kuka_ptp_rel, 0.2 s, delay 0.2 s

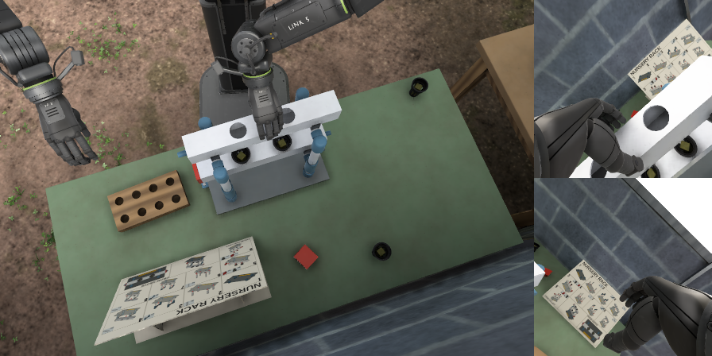R joints 97 74 -86 113 76 -50 25, 552 -280 479, 24 9 -97, 91 33 26, 52, tips 13 7 105, 18 71 105, 3 71 106, -11 72 102, -23 74 92. L joints 121 25 -123 121 67 -71 116, 482 70 380, 0 -2 -100, -97 -25 0, 55, tips 13 -5 105, 18 -73 106, 3 -73 105, -10 -72 102, -23 -73 91. Torso joints 859. Base. Camera 827 71 1215, -25 1 -97, 5 100 0

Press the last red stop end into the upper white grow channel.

R: GRIP(51.6)
L: PTP_REL {A1 -0.12, A2 3.86, A3 -1.43, A4 -3.57, A5 -0.25, A6 0.50, A7 -3.34}
L: GRIP(80.6)
L: SET_thumb({thumb_x -0.1, thumb_y 7.0, thumb_z -0.3})
L: SET_index({index_x 0.0, index_y -7.3, index_z -0.9})
L: SET_middle({middle_x 0.0, middle_y -8.2, middle_z 0.0})
L: SET_ring({ring_x 0.0, ring_y -7.4, ring_z 0.1})
L: SET_little({little_x -0.7, little_y -8.0, little_z -3.6})
